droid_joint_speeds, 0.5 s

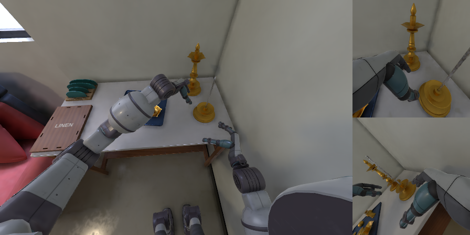R joints -22 8 8 140 5 -27 88, 438 -248 90, 74 57 -35, 58 -81 -8, 119, tips 21 -14 152, 30 130 154, 6 130 155. L joints 61 22 -54 110 29 -68 72, 672 -152 139, -5 -54 -84, -100 8 0, 46, tips 21 -13 153, 21 -104 155, 9 -55 92. Torso joints 495. Camera 177 -9 650, 56 -8 -82, -13 -99 0

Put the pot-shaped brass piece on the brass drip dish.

[0.00, 0.00, 0.00, 0.00, 0.00, 0.00, 0.00, 0.00, 0.000, 0.000, 0.000, 0.000, 0.000, 0.000, 0.000, 0.000, 0.000, -0.04, 0.24, 0.20, -0.07, 0.06, 0.08, 0.04, 0.62, -0.001, 0.006, 0.001, -0.001, -0.006, 0.000, 0.000, 0.000, 0.005, 0.000]
